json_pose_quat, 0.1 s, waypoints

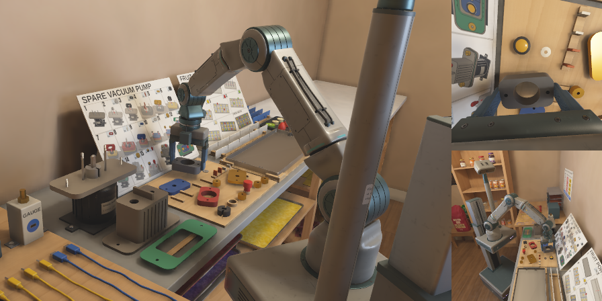R 631 131 53, 0 0 -100, -66 -75 0, 92. Base. Camera -482 594 563, 82 -44 -35, -44 -89 9
{"arm": {"position": [0.631, 0.131, 0.053], "rotation": [0.002, -0.935, 0.355, -0.001], "gripper": 0.092}, "base": [0.000, 0.000, 0.000]}

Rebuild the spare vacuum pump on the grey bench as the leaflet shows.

{"arm": {"position": [0.620, 0.165, 0.091], "rotation": [0.002, -0.956, 0.293, -0.001], "gripper": 0.081}}
